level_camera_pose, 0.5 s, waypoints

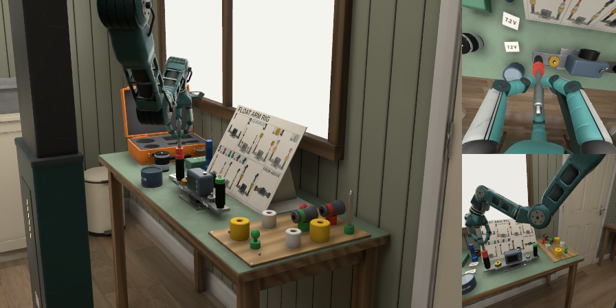R -176 445 1851, 0 100 -1, 10 -1 -99, 9, tips 0 -14 152, 11 6 152, -10 6 152. Base. Camera 635, 0 27 96, 100 0 0
R456611713500600499510499401009t500500500i500500500m500500500 B500500500

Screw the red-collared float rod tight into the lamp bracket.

R456611713501600499588499452016t500497500i503502500m497502501
